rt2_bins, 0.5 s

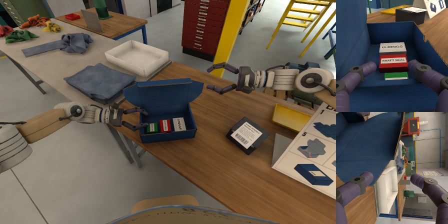R 519 -226 239, 41 88 -21, 25 12 96, 53, tips 0 -35 146, 0 34 147. L 468 55 80, -1 -97 -24, -100 1 0, 44, tips 0 31 146, 0 -30 147. Base. Head -6 50. Camera 95 -10 565, 64 -7 -77, -11 -99 0

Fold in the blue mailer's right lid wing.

0 142 121 121 148 194 108 149 128 128 128 128 128 128 128 128 128 128 128 128 166 128 128 128 128 128 128 128 128 128 128 128
